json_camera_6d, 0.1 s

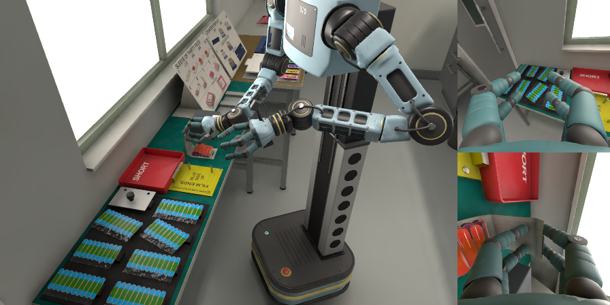R -162 -78 1410, -90 22 39, -40 -77 -49, 17, tips 19 -17 131, 19 17 131, -19 17 131, -19 -17 131. L -6 -18 963, -92 38 4, -15 -44 88, 40, tips 19 28 131, 19 -28 131, -19 -28 131, -19 28 131. Base. Camera 1675, -3 -80 -60
{"right": {"position": [-0.162, -0.078, 1.410], "rotation": [-0.195, 0.594, -0.780, -0.401, -0.774, -0.490], "gripper": 0.017, "thumb": [0.019, -0.017, 0.131], "index": [0.019, 0.017, 0.131], "middle": [-0.019, 0.017, 0.131], "ring": [-0.019, -0.017, 0.131]}, "left": {"position": [-0.006, -0.018, 0.963], "rotation": [-0.359, -0.810, -0.464, -0.146, -0.442, 0.885], "gripper": 0.040, "thumb": [0.019, 0.028, 0.131], "index": [0.019, -0.028, 0.131], "middle": [-0.019, -0.028, 0.131], "ring": [-0.019, 0.028, 0.131]}, "base": [0.000, 0.000, 0.000]}

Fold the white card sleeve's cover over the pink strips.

{"right": {"position": [-0.133, -0.078, 1.405], "rotation": [-0.195, 0.597, -0.778, -0.469, -0.754, -0.461], "gripper": 0.016, "thumb": [0.019, -0.016, 0.131], "index": [0.019, 0.016, 0.131], "middle": [-0.019, 0.016, 0.131], "ring": [-0.019, -0.017, 0.131]}, "left": {"position": [-0.006, -0.018, 0.963], "rotation": [-0.357, -0.811, -0.464, -0.146, -0.442, 0.885], "gripper": 0.040, "thumb": [0.019, 0.029, 0.131], "index": [0.019, -0.028, 0.131], "middle": [-0.019, -0.028, 0.131], "ring": [-0.019, 0.028, 0.131]}, "base": [0.000, 0.000, 0.000]}
